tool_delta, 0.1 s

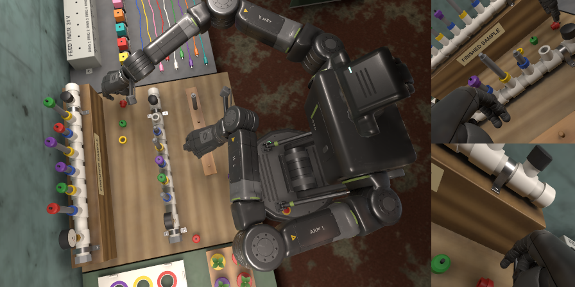R -336 933 435, -6 100 -2, -100 -6 2, 25, tips 15 19 124, 15 75 125, 6 44 74, -10 40 66, -22 39 59. L -39 879 250, 0 100 0, 98 0 19, 40, tips 15 -19 124, 24 -74 125, 6 -75 126, -10 -40 66, -21 -39 59. Base. Camera 991, 0 96 28, 100 0 0

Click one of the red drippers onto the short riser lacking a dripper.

R498500501503532500501t500500500i500500500m500500500r500500500l500500500 L501500500500500500501t500500500i500500500m500500500r500500500l500500500 B500500500
